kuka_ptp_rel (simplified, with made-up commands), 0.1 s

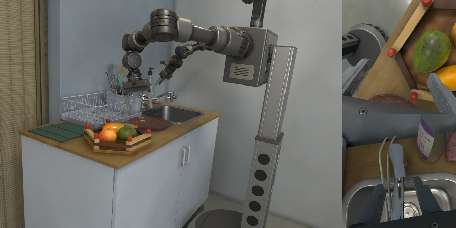R joints 96 24 -118 79 -42 -17 -42, 735 -207 1047, 59 6 -81, 11 -99 0, 45. L joints 106 64 -123 99 -79 15 52, 406 490 1034, -23 -8 -97, 91 33 -24, 94. Torso joints 864. Base. Camera -288 1507 1311, 45 -86 -24, -87 -48 9

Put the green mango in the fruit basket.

END
